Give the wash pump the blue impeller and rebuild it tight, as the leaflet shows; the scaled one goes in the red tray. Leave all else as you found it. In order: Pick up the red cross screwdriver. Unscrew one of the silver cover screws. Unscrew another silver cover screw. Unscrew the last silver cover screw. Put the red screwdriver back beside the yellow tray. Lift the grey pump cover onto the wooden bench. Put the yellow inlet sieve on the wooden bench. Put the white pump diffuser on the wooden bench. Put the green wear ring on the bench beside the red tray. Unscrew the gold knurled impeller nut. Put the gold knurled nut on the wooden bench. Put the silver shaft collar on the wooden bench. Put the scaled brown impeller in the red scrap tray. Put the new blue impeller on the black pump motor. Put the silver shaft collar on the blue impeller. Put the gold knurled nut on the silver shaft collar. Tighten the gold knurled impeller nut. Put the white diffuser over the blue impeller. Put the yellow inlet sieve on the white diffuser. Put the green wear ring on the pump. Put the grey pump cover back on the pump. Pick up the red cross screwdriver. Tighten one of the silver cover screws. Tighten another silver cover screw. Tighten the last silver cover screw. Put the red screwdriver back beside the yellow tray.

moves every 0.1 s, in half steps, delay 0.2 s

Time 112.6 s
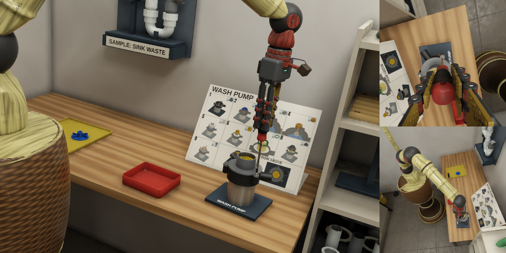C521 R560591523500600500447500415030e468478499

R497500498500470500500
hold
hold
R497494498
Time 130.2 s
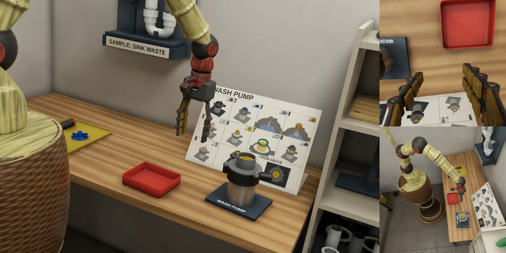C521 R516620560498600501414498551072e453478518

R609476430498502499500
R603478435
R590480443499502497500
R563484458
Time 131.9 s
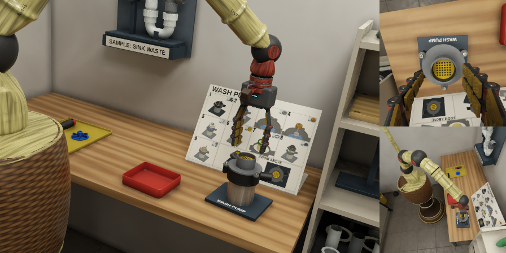C521 R554613535500600500415500553072e471486506

R498502499
R497514498
R497526498
R496532499
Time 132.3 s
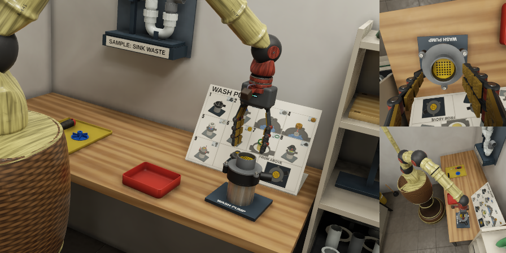C521 R555614536500600500415500553072e471486506

R496532499
R496528499
R497516498
R497504498
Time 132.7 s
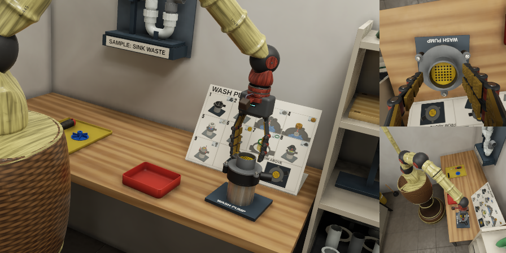C521 R554621536500600500415500553072e473490507

hold
hold
R496496499500500500481
hold
hold
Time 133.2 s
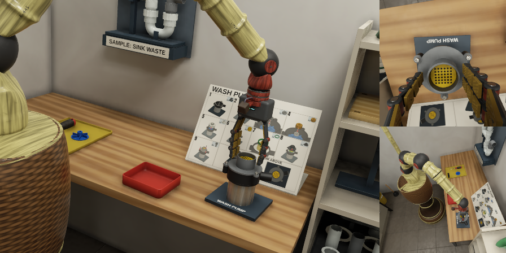C521 R554623536500600500415500553072e474491507

hold
hold
hold
hold
hold
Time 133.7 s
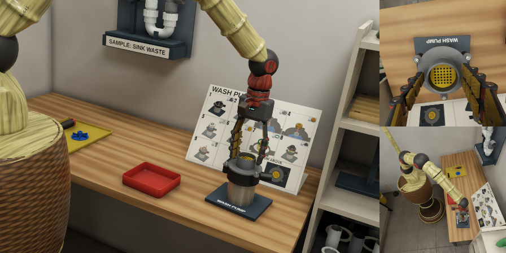C521 R554623536500600500415500553065e474491507

hold
R498492499
R498490499
R498488499
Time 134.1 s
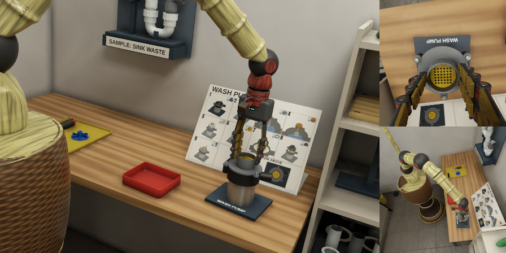C521 R554623536500600500415500553056e474491507

R497490498
hold
hold
hold
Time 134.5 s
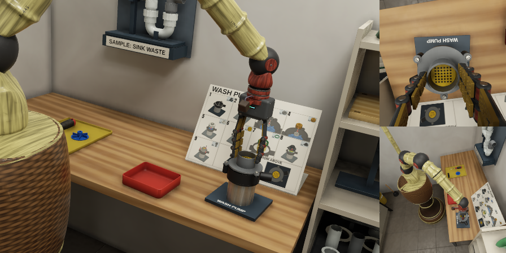C521 R554622535500600500415500553056e474491507

R498476499
R497456501
R496440499
R490442500
R475446507
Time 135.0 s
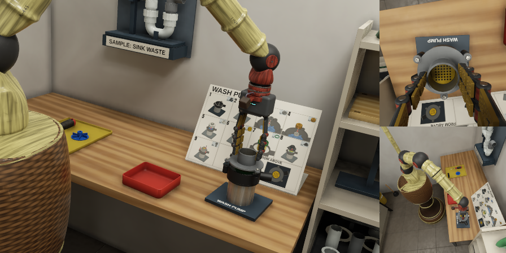C521 R555618536500600500415500553056e472488507

R450456516
R417464528
R393470538
R381478549
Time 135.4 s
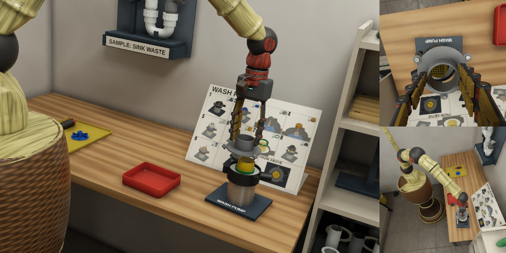C521 R549608537500600500415500553056e466481506

R383482560
R393488577
R403492588
R410496598
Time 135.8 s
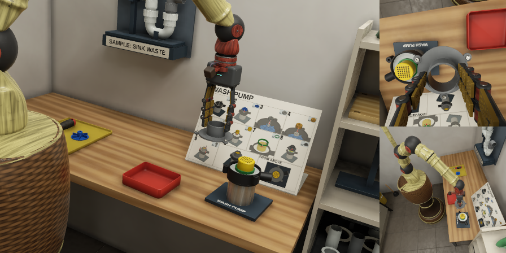C521 R527603548501600500415501553056e452471509

R414500603
R418510604
R424524606
R436544604
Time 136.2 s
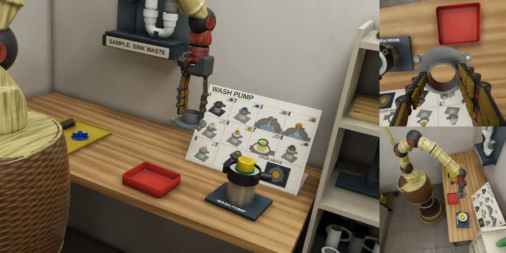C521 R508603568500600499415501553056e442468518

R448562603
R460580596
R472592590
R482600582
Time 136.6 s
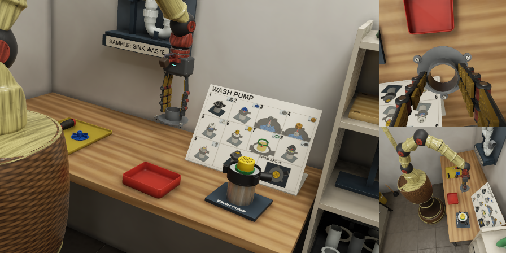C521 R495612590500600499415501553056e440475531

R487602576
R491592566
R492578553
R496556534
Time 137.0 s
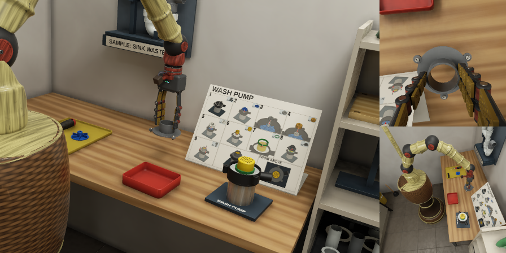C521 R491632608499600499415500553056e444491547

R497538518
R500526507
R499524502
R500524500
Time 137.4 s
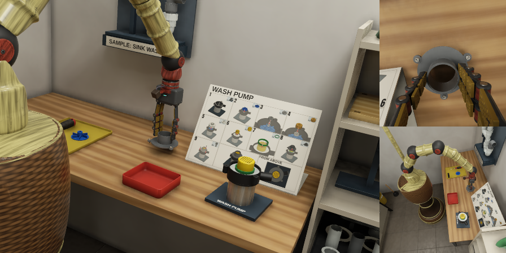C521 R490645616500600499415500553056e445503554

R498524499
R498522499
R498518499
R498510499
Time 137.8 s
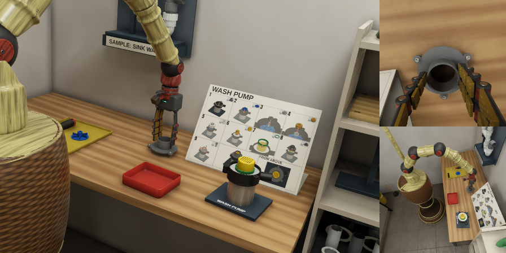C521 R490651616500600500415500553056e446507556

hold
hold
hold
hold
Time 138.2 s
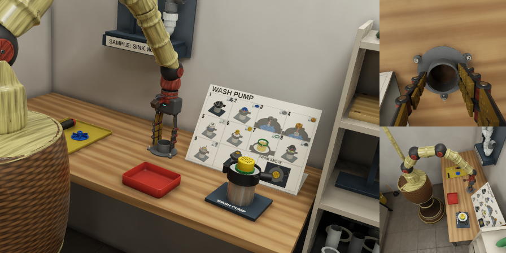C521 R490654617500600500415500553056e447509556

R499498497
hold
hold
R499498497500500500513
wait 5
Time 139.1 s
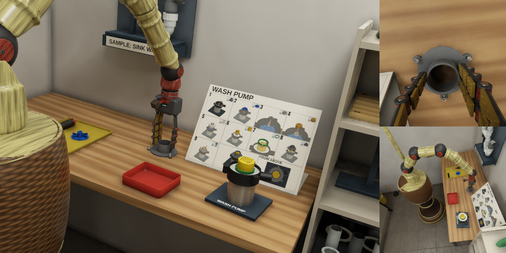C521 R490654616500600500415500553061e447509556

R498486499
R498468499
R502452497
R503444492
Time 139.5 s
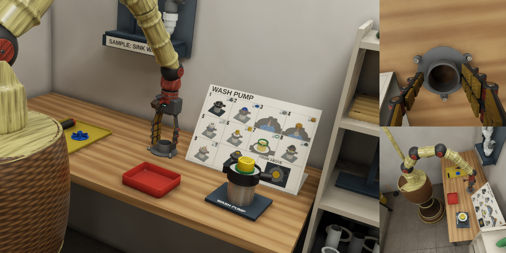C521 R490654616500600500415500553070e447509556

R514444476
R532446457
R552446436
R566446419
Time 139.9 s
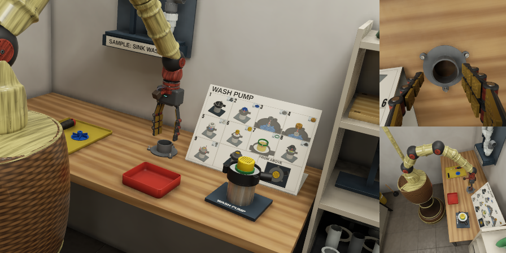C521 R491643614500600500415500553070e446501553

R573442409
R573442405
R573444405
R576446404
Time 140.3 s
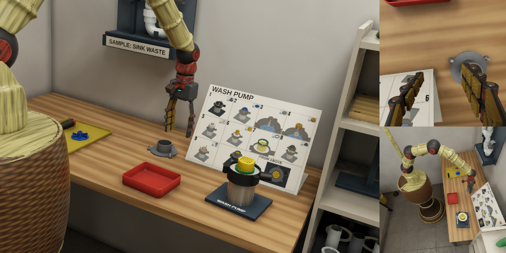C521 R504633599500600501415500553070e451492542

R576452404
R577458403
R578466401
R579472399
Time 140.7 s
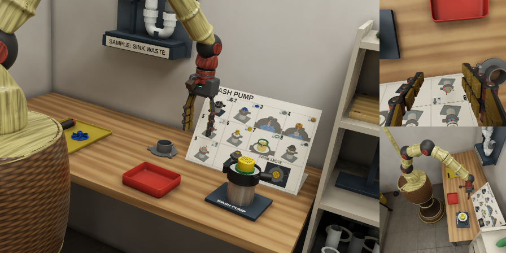C521 R520622579499600501415499553070e456485529

R581480398
R580486398
R577492403
R571494411
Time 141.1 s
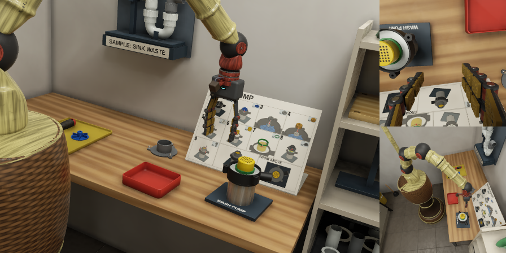C521 R537617558499600500415499553070e463484517

R553496427
R537496450
R519496472
hold
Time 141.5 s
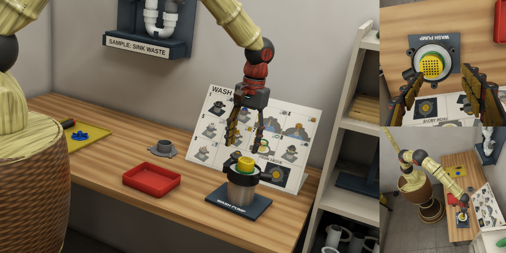C521 R552616539499600500415499553070e471487508

hold
hold
hold
hold
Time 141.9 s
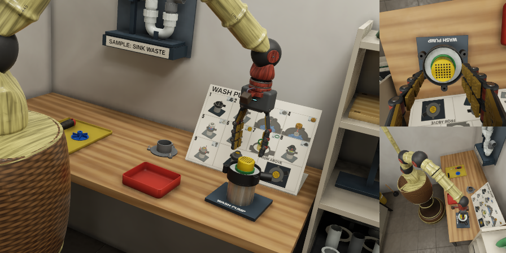C521 R554616535500600500415500553070e472488507

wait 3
R496508499500500500495
R497522498
R497534498
R500536500
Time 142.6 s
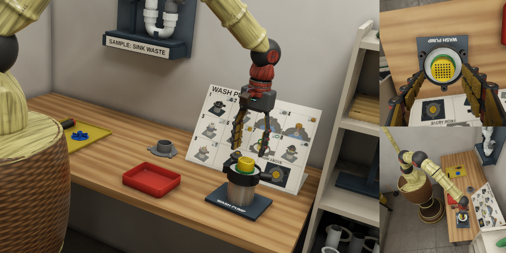C521 R554617536500600500415500553069e472488507

R497532501
R497522501501500498500
R497508498
Re504518501
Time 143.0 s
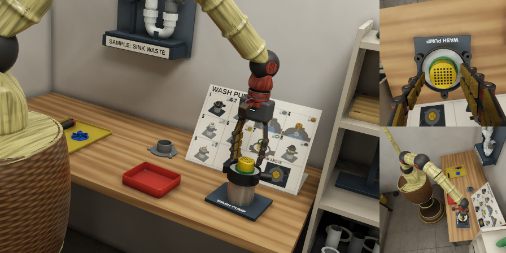C521 R555625536499600499415500553065e475493508

R497496498
hold
R497496501500500500481
hold
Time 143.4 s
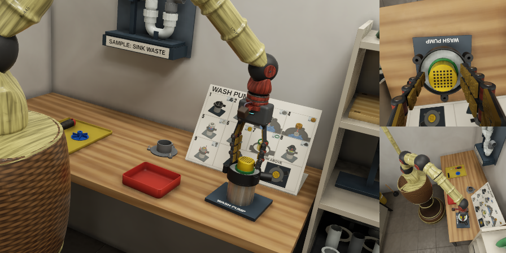C521 R554626535500600500415500553065e475494507

R498496499
hold
hold
hold
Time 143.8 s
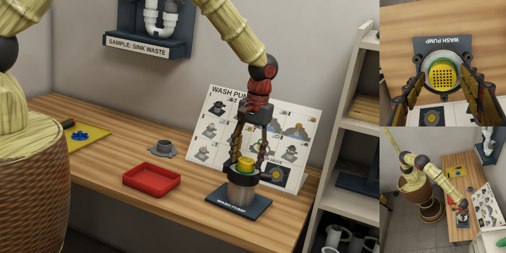C521 R554626536500600500415500553065e475494508

hold
hold
hold
R496496499500500500495
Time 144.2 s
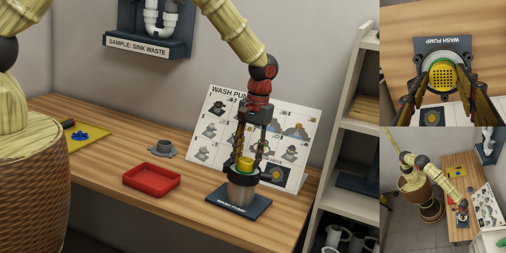C521 R555626536500600500415500553049e475494508

R497494498
R497478498
R498460499
R496444499
R489442498
R472450491
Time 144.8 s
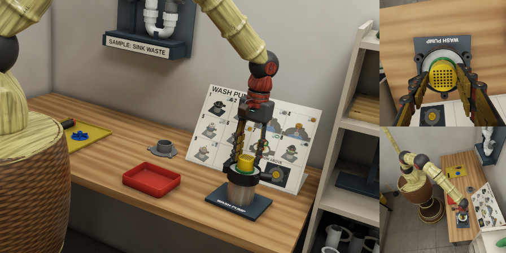C521 R554623536500600500415500553049e474492507

R448466484
R418486475
R395508469
R397546470
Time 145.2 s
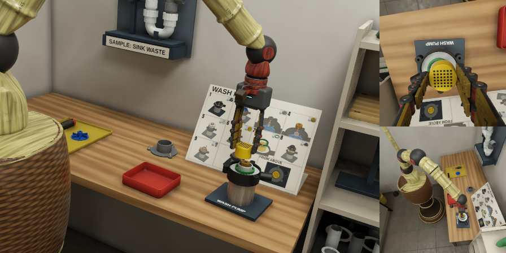C521 R549614534500600500415500553049e468483505

R415582475
R436608480
R450614485
R456602487
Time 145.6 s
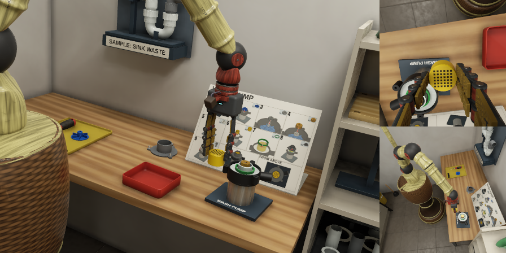C521 R529622529500600500415500553049e460479503

R460584487
R472558491
R485538494
R494526498
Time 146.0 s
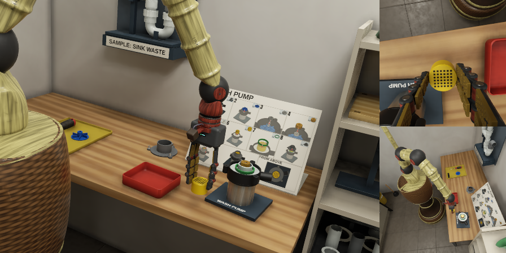C521 R521645526499600500415500553049e466489506

R494524498
R497520498
R497516498
R498508499
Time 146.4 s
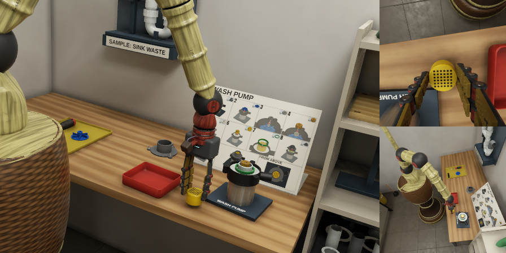C521 R519652525500600500415500553049e468493507

hold
hold
hold
R498498499501500498513
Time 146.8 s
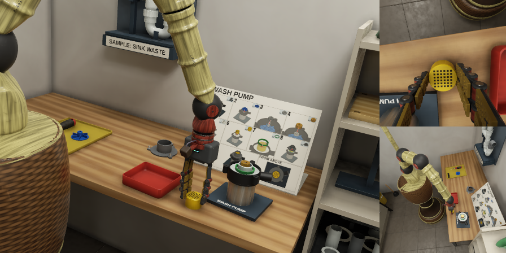C521 R519655525500600500415500553049e469495507

hold
hold
hold
hold
hold
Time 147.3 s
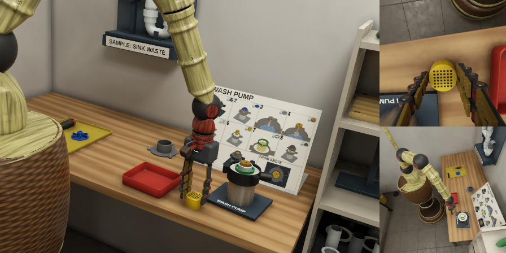C521 R519655525500600500415500553053e469495507

hold
hold
R497486501
R497468501
R500452500
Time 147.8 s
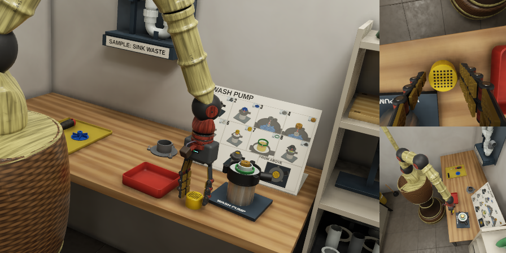C521 R519655525500600500415500553062e469495507

R499446497
R507438500
R518430505
R534416511
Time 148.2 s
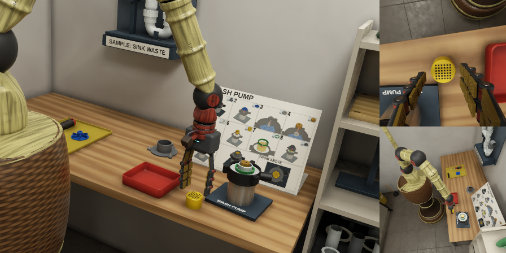C521 R519646525500600500415500553062e466490506

R550402515
R571400520
R589414525
R597442528
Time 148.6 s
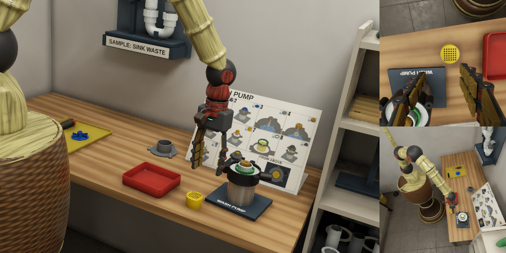C521 R528628528500600500415500553062e462482504

R599470529
R582488525
R558494518
R530494509
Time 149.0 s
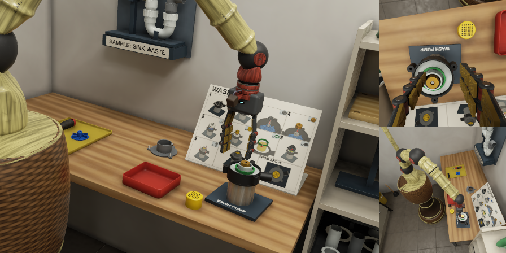C521 R548618534499600500415499553062e468484505

hold
hold
hold
hold
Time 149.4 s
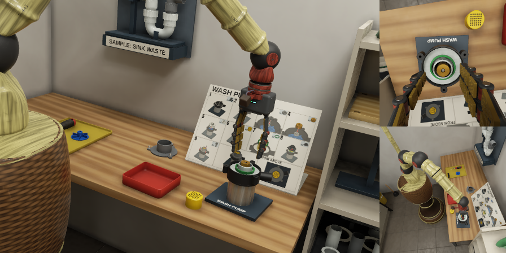C521 R554618535500600500415500553062e472489506

hold
hold
R498498499
hold
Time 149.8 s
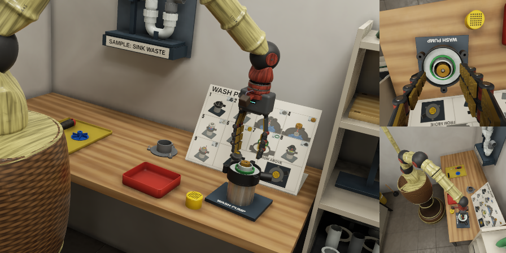C521 R554618536500600500415500553062e472489506

hold
hold
R497516501500500500496
R497536501
R497546501
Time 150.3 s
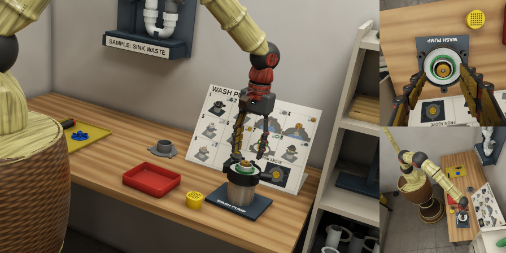C521 R554618536500600500415500553062e472489507

R500538500
R498520499
hold
hold
